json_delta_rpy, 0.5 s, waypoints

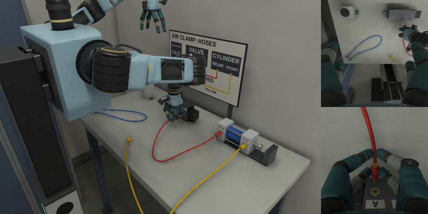R 483 -6 51, -2 0 -100, 1 100 0, 2, tips 18 -9 132, 19 9 131, -19 13 131, -19 -11 131. L 535 196 446, 0 0 -100, 0 -100 0, 112, tips 19 66 131, 19 -66 131, -19 -66 131, -19 66 131. Base. Camera -168 -715 645, 55 68 -48, 77 -64 -3

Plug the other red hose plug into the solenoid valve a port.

{"right": {"position": {"x": 30.0, "y": -1.0, "z": 0.2}, "rotation": {"roll": 0.2, "pitch": -0.1, "yaw": 0.5}, "grip": 0.00, "thumb": {"thumb_x": 0.2, "thumb_y": 29.7, "thumb_z": -19.5}, "index": {"index_x": 0.0, "index_y": -41.0, "index_z": -32.4}, "middle": {"middle_x": 0.0, "middle_y": -40.5, "middle_z": -28.7}, "ring": {"ring_x": 0.0, "ring_y": 39.4, "ring_z": -29.7}}, "left": {"position": {"x": 0.2, "y": 0.0, "z": -0.1}, "rotation": {"roll": 0.1, "pitch": 0.1, "yaw": 0.0}}, "base": {"forward": -0.1, "left": 0.0, "turn_left": 0.0}}
